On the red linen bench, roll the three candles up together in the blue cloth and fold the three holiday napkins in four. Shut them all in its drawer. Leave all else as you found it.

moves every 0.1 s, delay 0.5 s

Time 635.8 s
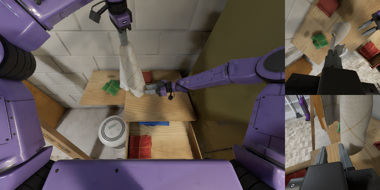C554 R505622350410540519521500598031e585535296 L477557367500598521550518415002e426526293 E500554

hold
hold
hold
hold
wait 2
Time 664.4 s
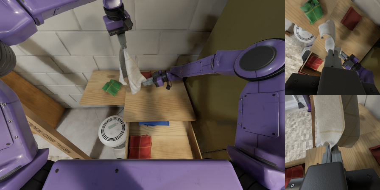C554 R501619362414550509510499599006e573535299 L475561369504598521589487543002e429518287 E500554

R518490512501498493500 L499502502498484493500
R519488513501498492500 L500502502498484493500
R520488513502498492500 L500502503498484493500
R520486513502498491500 L500501502498485492500
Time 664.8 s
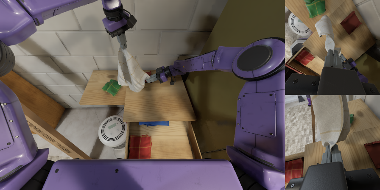C554 R508616367418557505506500600006e570534299 L475562369507598521574481564002e428518286 E500554

R520485512502498491500 L500501503498486492500
R519485512502498490500 L499502503498486491500
R519485511502498489500 L500502503498486491500
R520485510503499489500 L500503503498487491500
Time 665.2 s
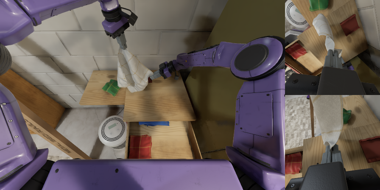C554 R515612371423563504504498600006e569533299 L475562370511597520559477577002e428518286 E500554

R521484508503499488500 L500503503497488491500
R521482507503500487500 L500504503497489491500
R522481505503500486500 L500505504497489490500e490506503
R523480504503501484500 L500507505497489489500
